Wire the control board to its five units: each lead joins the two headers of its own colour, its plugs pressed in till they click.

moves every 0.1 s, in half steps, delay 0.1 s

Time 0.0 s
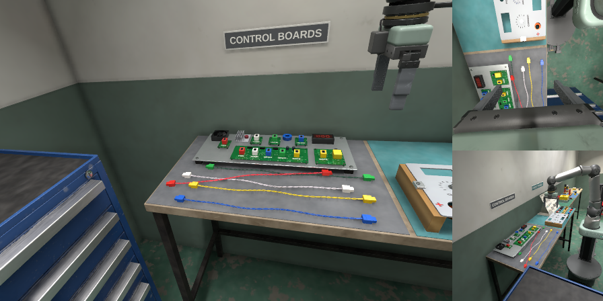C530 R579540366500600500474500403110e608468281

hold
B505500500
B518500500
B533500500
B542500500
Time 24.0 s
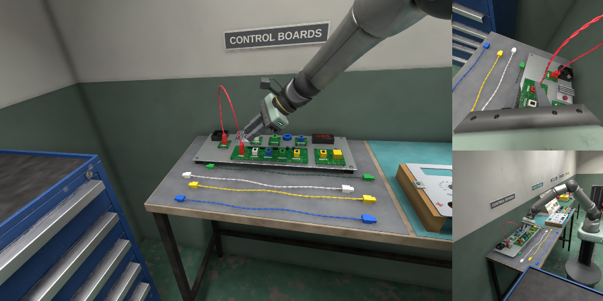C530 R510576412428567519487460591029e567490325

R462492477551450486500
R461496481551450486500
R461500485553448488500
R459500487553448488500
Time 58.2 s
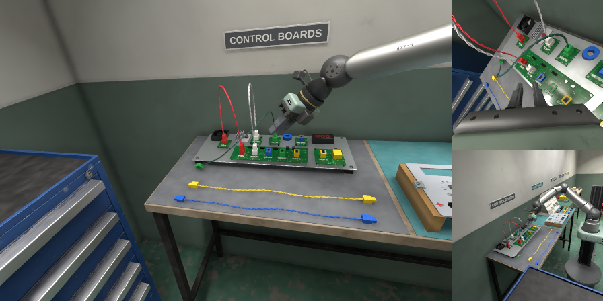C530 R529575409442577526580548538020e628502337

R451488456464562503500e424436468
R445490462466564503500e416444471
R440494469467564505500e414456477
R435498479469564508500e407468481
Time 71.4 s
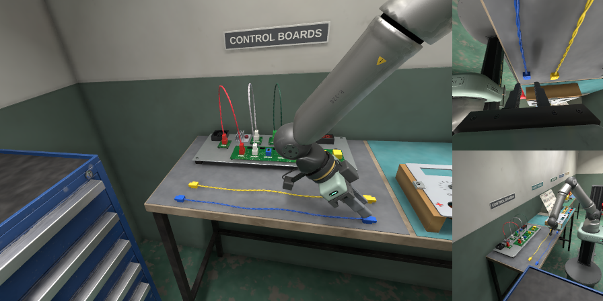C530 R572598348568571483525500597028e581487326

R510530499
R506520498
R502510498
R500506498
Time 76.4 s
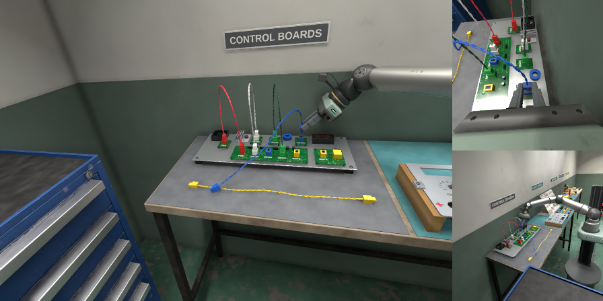C530 R561587438431570518525500597017e645540348

R500508500
R500514500
R500516500
R500514500
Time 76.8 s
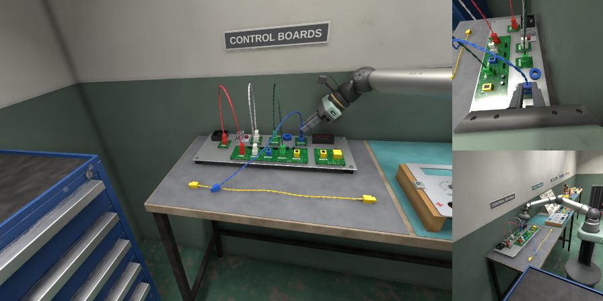C530 R561589438431570518525500597017e645541349

R500512500
R500512500
R500516500
R498524500498502500500
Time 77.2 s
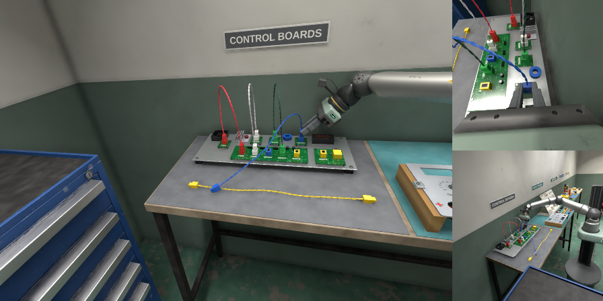C530 R561591438431570518525500597017e645543349

R496530502
R496532502
R494530504
hold
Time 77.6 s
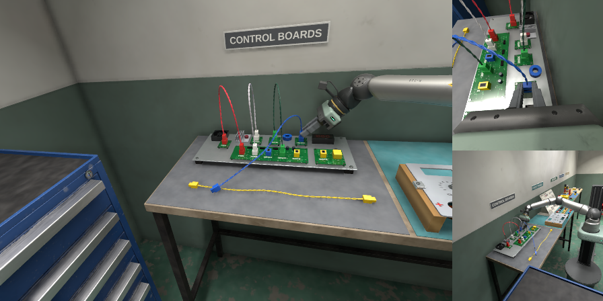C530 R561593438430569518526500597017e646544349

hold
R498516502
R500508502
R500502502
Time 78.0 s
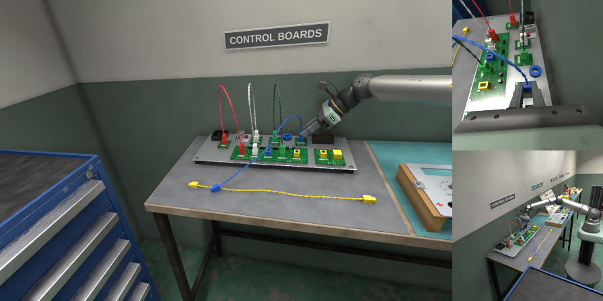C530 R561593438431570518526501597017e646544349

R500500502500500498512
hold
R500498500
hold
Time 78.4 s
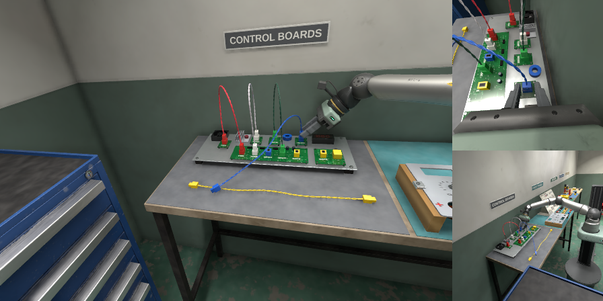C530 R561593438431570518526500597029e645544349

R502498498
R512486495
R521470490
R516464473
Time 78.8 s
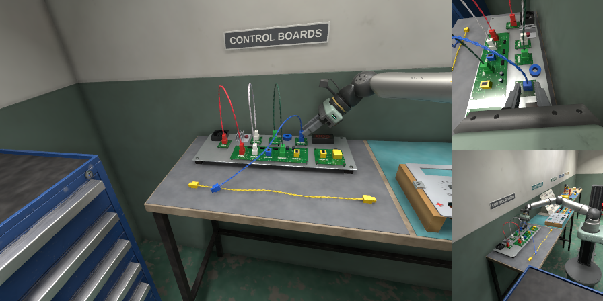C530 R563590438431570518526500597029e646543348

R502466454498502498500
R483472432500506494500
R464480419501512492497
R453488414501520488500e490390453
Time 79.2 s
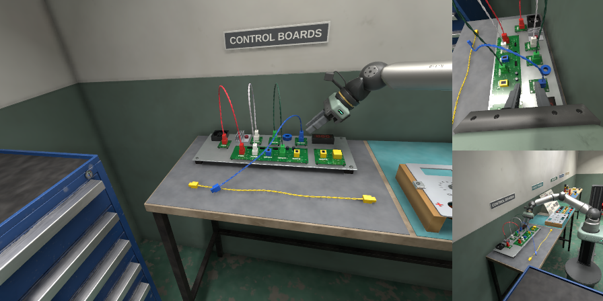C530 R562583426434572521529499596029e652534341

R448492418501524484500e458366451
R446494420501528484500e426358450
R444496423501530486500e394356444
R440496425503530486500e368366440
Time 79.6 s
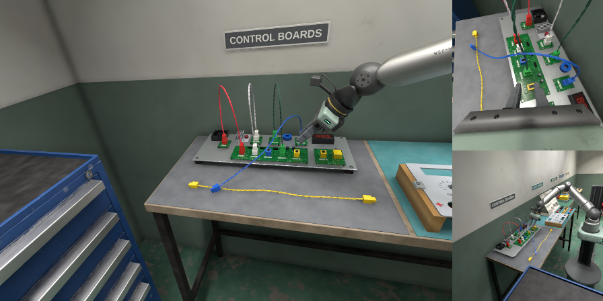C530 R550582407448578534548494588026e643506330

R437496431505530486500e352386436
R436496441507530489500e351412434
R438496449507528490500e362440437
R437496455507528490500e383464451
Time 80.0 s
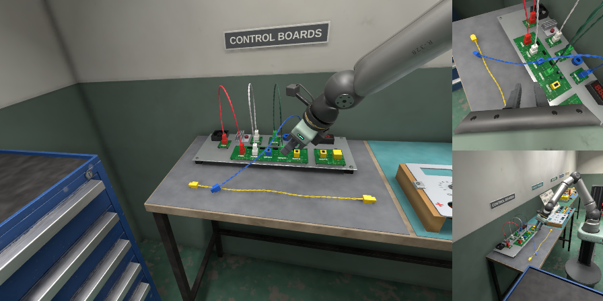C530 R536581393464581547565485575026e612480317

R431496461509528493500e406482471
R422498466513528493500e422498494
R416500469515530493500
R408500473517532493500
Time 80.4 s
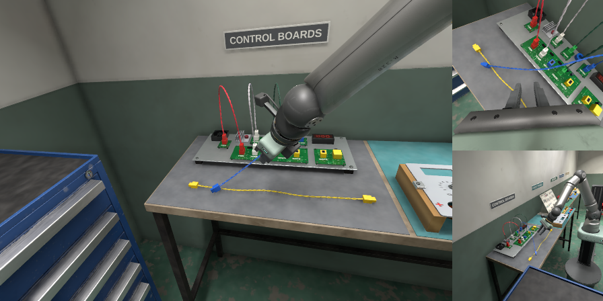C530 R517580384483577561579474555026e585476311

R405504479517532493500
R403508484516528495500
R405514487516522497500
R413522489512516499500e415560532
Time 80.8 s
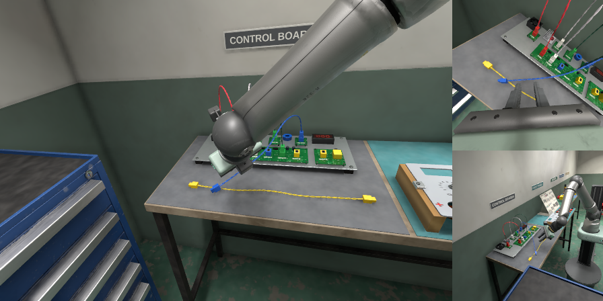C530 R498581381499570571587466535026e570483317

R432538497508510499500
R460548503
R482544505
R496534506
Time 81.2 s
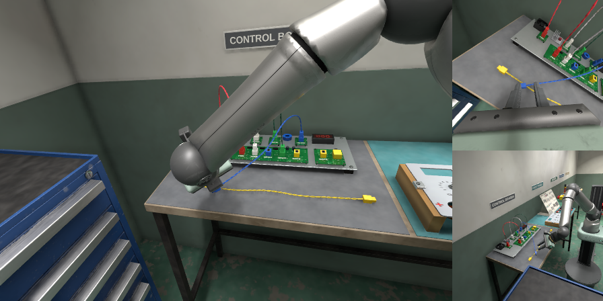C530 R485590380504567575589463528026e555496324

R500518504
hold
R500500500
hold
R502500500498504502496
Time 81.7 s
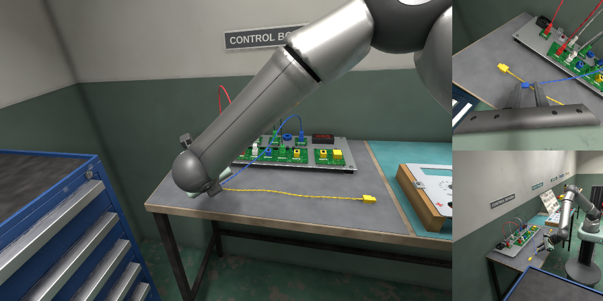C530 R485593381504567575589463528026e553498325

R502498502491514507500
R502498504485524515500
R502498504476536522500
R502496504470544528500
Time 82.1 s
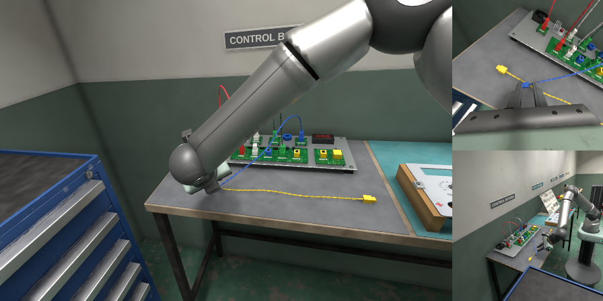C530 R486593381508573568595473518022e554499327

R504496506465550531500e524514532
R504498506463552531500
R504500506463552531500
R504498504465552533500
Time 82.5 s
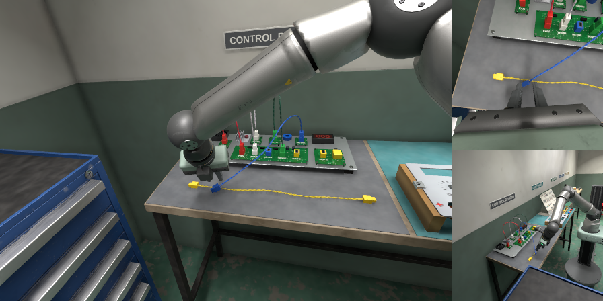C530 R486592383510590542599497483022e560502334

R504500506465554533500
R504502506463554531500
R504502506463552531500
R504502506463552533500e551522536
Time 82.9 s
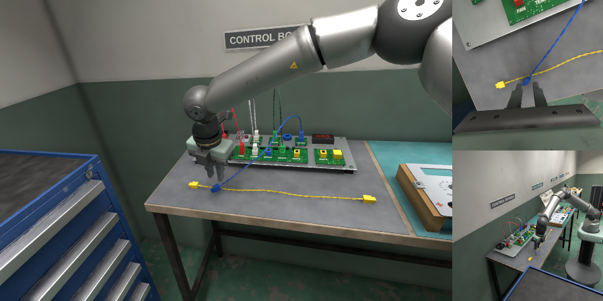C530 R487592384497599514582510443022e568506341

R504504506463552533500
R504506506465552531500e563532539
R502506504468548530500e573544546
R504506504472542526500e569544539
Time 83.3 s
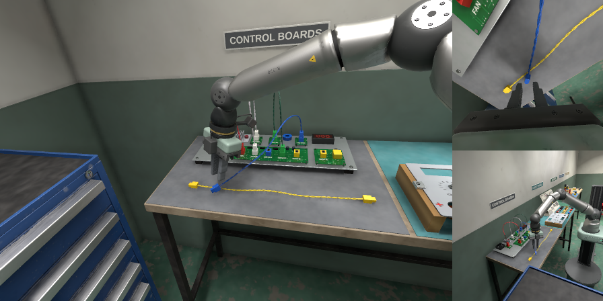C530 R488593385473596493549507413022e582513350

R504504504479530518500e554536526
R500502502487520513500e537528519
hold
R500500500498502502500
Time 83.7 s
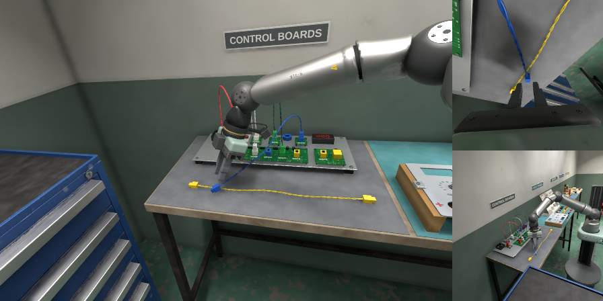C530 R488594386459591487530500405022e590519354

hold
hold
R498512498502500498500
R494522498
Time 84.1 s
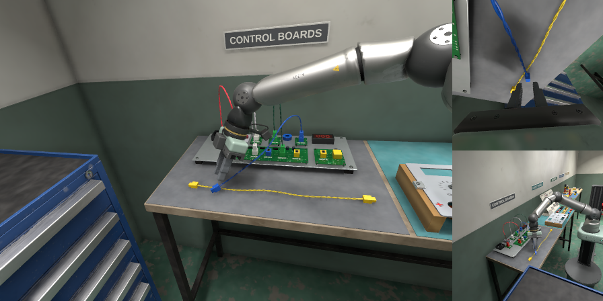C530 R488594386459590487529500404022e590519354

R492528497502500498500
R494532498502500498500
R494528496
R494522498
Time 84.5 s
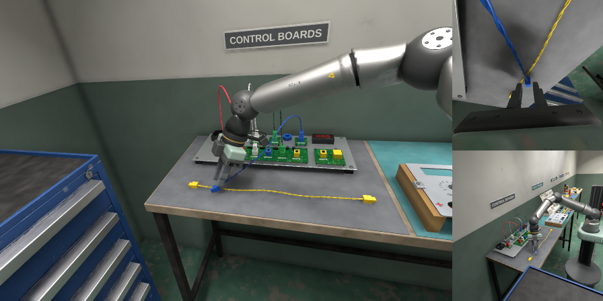C530 R487601385460591488529501404022e588521355

R496512500
R498504500
hold
R500502500500500500478
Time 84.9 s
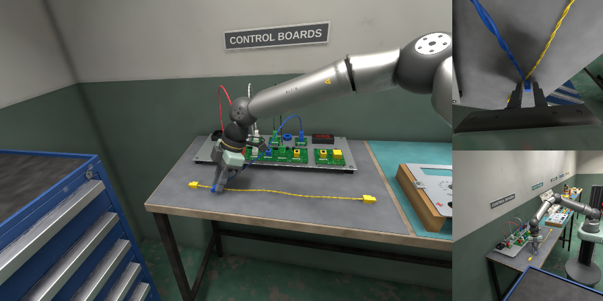C530 R486603385460591488529501404022e587522355

hold
hold
hold
R502498500
R502486500
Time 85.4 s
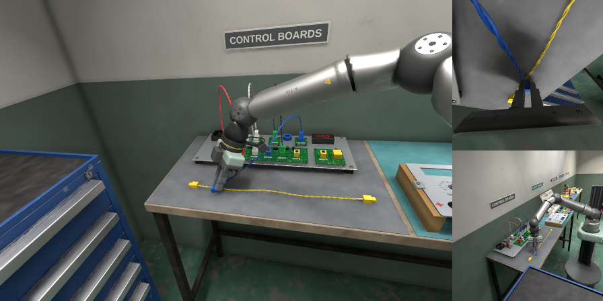C530 R486603385460591488529501404011e588522355

R504472500
R506460502
R506458502
R502472500
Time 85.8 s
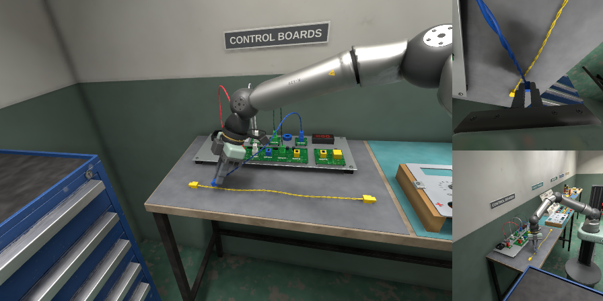C530 R487595385460591488529501404011e589518354

hold
hold
hold
R504482502
R512462505502498498500
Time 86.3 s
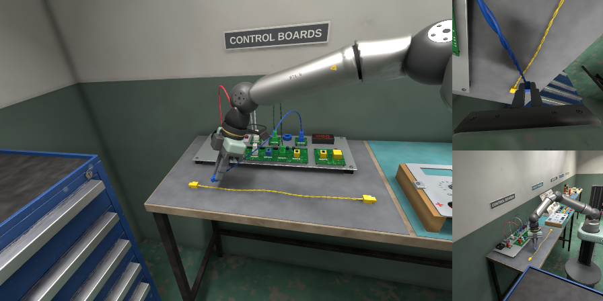C530 R487594385460591488529501404011e589517353

R531450514513492493500
R546448524525484488500
R552456528535476483500
R552468528540470477500
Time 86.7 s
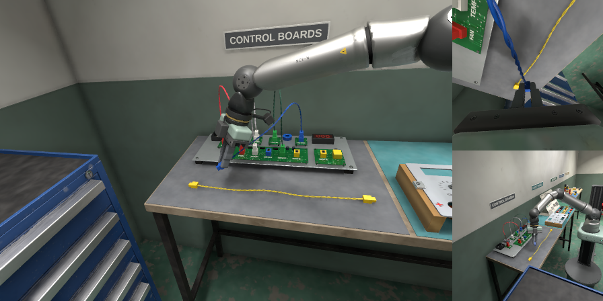C530 R495583389467594498538511408011e593507347

R552474530542470475500e504456468
R552478530540470473500
R552482532539468469500
R550484534537468467500
